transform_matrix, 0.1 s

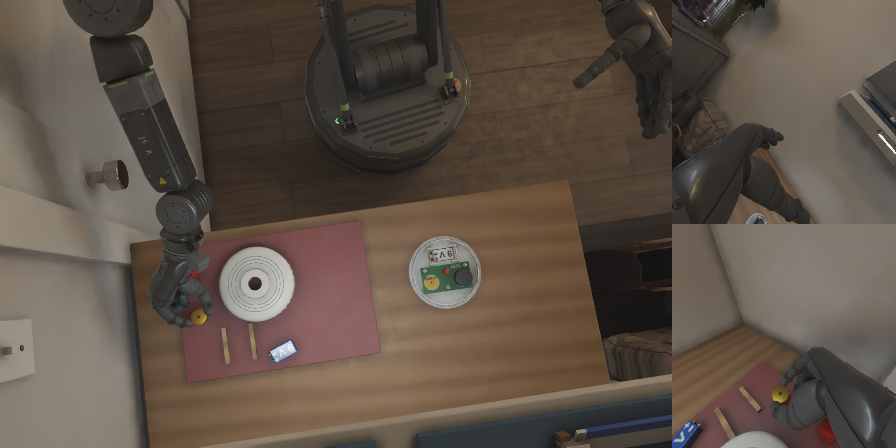R 540 -603 880, 64 17 -75, 26 -97 0, 12, tips 15 26 124, 15 63 125, 6 43 71, -10 40 63, -21 39 56. L 455 71 1162, 65 -76 -5, -76 -65 4, 96, tips 15 12 123, 21 -106 124, 4 -106 125, -13 -107 122, -28 -104 102. Base. Camera 576 -360 1826, -12 4 -99, 30 95 0
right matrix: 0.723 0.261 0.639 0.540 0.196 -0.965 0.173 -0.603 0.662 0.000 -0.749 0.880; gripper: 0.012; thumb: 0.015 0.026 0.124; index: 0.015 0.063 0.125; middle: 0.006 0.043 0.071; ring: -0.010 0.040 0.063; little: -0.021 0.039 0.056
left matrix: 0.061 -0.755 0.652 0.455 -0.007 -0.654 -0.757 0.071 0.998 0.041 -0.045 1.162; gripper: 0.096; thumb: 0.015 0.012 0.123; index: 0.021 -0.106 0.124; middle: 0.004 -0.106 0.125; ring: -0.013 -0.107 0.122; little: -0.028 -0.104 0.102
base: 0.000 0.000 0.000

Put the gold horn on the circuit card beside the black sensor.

right matrix: 0.701 0.343 0.625 0.548 0.258 -0.939 0.226 -0.560 0.665 0.002 -0.747 0.900; gripper: 0.000; thumb: 0.016 0.037 0.122; index: 0.016 0.052 0.122; middle: 0.006 0.043 0.068; ring: -0.010 0.040 0.060; little: -0.020 0.040 0.054
left matrix: 0.060 -0.755 0.652 0.454 -0.008 -0.654 -0.756 0.072 0.998 0.041 -0.045 1.162
